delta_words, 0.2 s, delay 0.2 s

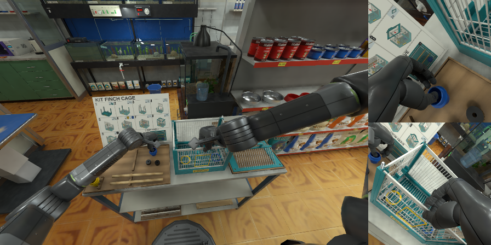R 83 415 292, -1 100 0, -27 0 96, 0, tips 15 40 124, 22 54 125, 3 52 124, -13 49 122, -28 51 110. L -171 576 408, 0 100 0, -26 0 -97, 13, tips 15 -33 125, 24 -61 125, 6 -61 126, -10 -40 66, -21 -39 60. Base. Head -5 43. Camera 627, 0 68 73, 100 0 0

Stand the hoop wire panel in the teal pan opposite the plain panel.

R right 0 tipaway 0 open 3t500497500i499503500m500503500r500504500l500503500 L right 0 tipaway 0 close 13t500491500i500507500m500510500r500500501l500500500 B500500500 E500499
